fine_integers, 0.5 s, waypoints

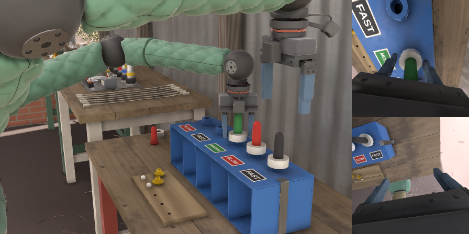R 721 -439 399, 0 0 -100, 0 -100 0, 110. L 849 -41 186, 0 0 -100, 90 -43 0, 64. Base. Camera 237 -1101 611, 35 89 -29, 93 -37 -2
72117,-43876,39936,-31398,-8,33,11000,84923,-4097,18576,-26578,-16696,-60,6351,0,0,0

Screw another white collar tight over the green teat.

72101,-43923,39925,-31403,-8,34,11000,84914,-4114,18674,-25307,-18524,-58,4260,5,3,2
